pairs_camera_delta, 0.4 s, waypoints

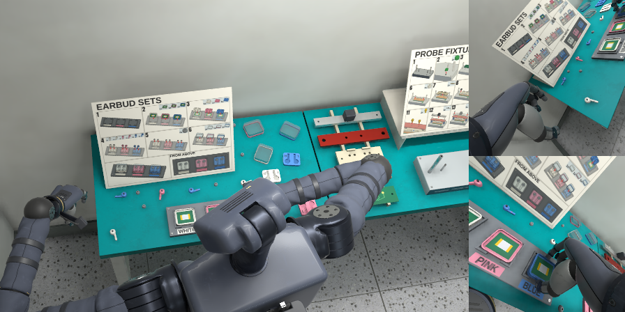R 45 156 1806, -6 58 81, -19 -80 56, 32, tips 15 13 124, 15 76 125, 6 45 63, -10 43 56, -22 42 51. L -451 158 1652, -7 50 86, -33 80 -50, 40, tips 15 -9 124, 15 -85 125, 6 -43 74, -10 -40 66, -21 -39 60. Base. Camera 1659, 7 -51 -86

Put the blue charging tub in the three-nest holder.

R: position x=-2 y=+1 z=+3 rotation rx=+4.7 ry=-0.3 rz=+0.6 grip=-15 thumb thumb_x=+1 thumb_y=+9 thumb_z=-1 index index_x=+1 index_y=-9 index_z=-1 middle middle_x=+0 middle_y=+0 middle_z=+0 ring ring_x=+0 ring_y=+0 ring_z=+0 little little_x=+0 little_y=+0 little_z=+0 | L: position x=+0 y=+0 z=+0 grip=+1 thumb thumb_x=+0 thumb_y=+0 thumb_z=+0 index index_x=+0 index_y=+1 index_z=+0 middle middle_x=+0 middle_y=+0 middle_z=+0 ring ring_x=+0 ring_y=+0 ring_z=+0 little little_x=+0 little_y=+0 little_z=+0
